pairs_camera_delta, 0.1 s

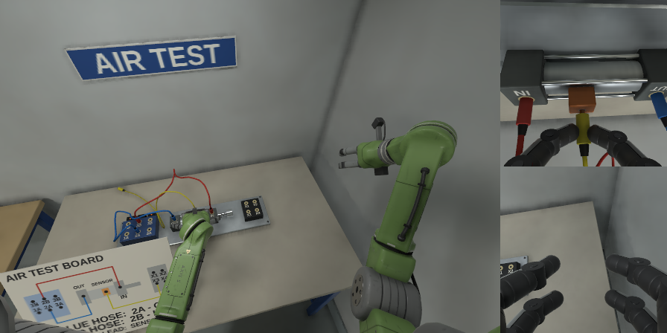R 310 -21 668, -11 8 99, 99 -4 11, 39, tips 18 -28 147, 18 27 146, -18 28 147, -18 -28 147. L -212 197 868, -24 4 97, -96 14 -24, 126, tips 18 89 140, 18 -88 138, -18 -11 146, -18 11 144. Base. Camera 862, 0 -68 -73

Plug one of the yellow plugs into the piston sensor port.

R: position x=+0 y=+0 z=+0 grip=+1 thumb thumb_x=+0 thumb_y=+0 thumb_z=+0 index index_x=+0 index_y=+0 index_z=+0 middle middle_x=+0 middle_y=+1 middle_z=+0 ring ring_x=+0 ring_y=-1 ring_z=+0 | L: position x=+0 y=+7 z=+6 rotation rx=-0.5 ry=+0.0 rz=+0.0 thumb thumb_x=+0 thumb_y=-1 thumb_z=+0 index index_x=+0 index_y=+0 index_z=+0 middle middle_x=+0 middle_y=+34 middle_z=-22 ring ring_x=+0 ring_y=-32 ring_z=-19 | base forward=+0 left=+0 turn_left=+0.0
